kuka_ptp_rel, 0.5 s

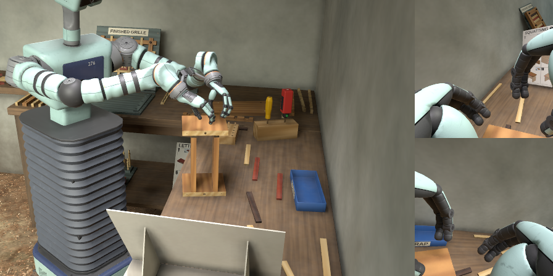R joints 94 23 -59 62 71 -70 93, 676 73 305, 14 42 -90, 99 -6 12, 45, tips 13 10 104, 18 68 106, 4 68 105. L joints 68 37 -24 82 72 -86 72, 673 133 304, 14 -42 -90, -99 -6 -13, 39, tips 13 -13 104, 18 -65 105, 3 -65 105. Torso joints 241. Base. Camera 1644 -1025 893, -60 69 -41, 75 66 2

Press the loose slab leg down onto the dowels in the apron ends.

R: PTP_REL {A1 -0.68, A2 0.21, A3 -0.13, A4 0.49, A5 -0.58, A6 0.40, A7 0.11}
R: GRIP(44.4)
L: PTP_REL {A1 -0.60, A2 -0.15, A3 -0.15, A4 0.22, A5 -0.56, A6 0.58, A7 -0.11}
